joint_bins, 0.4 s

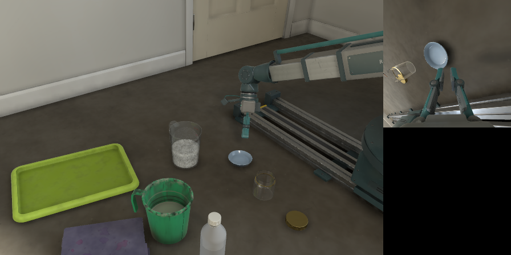R joints 31 66 99 111 22 -80 -39, 575 -216 81, -1 42 -91, 3 -91 -42, 14. Torso joints 71. Base. Camera 618 929 869, 12 -82 -56, -99 -15 1

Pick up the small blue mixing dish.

127 126 129 129 128 130 128 37 128 128 128 128
